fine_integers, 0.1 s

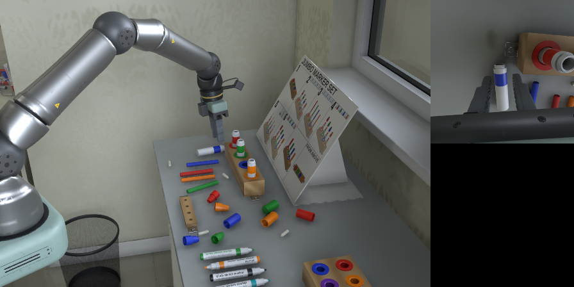R 697 57 57, 5 -12 -99, -32 -94 10, 29. Base. Camera -209 -1051 763, 56 69 -46, 77 -64 -2
69658,5725,5698,29883,-4802,1078,2854,0,0,0

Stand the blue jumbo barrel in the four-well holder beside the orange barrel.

69884,6029,4798,29631,-5067,-365,2854,-10,10,-1
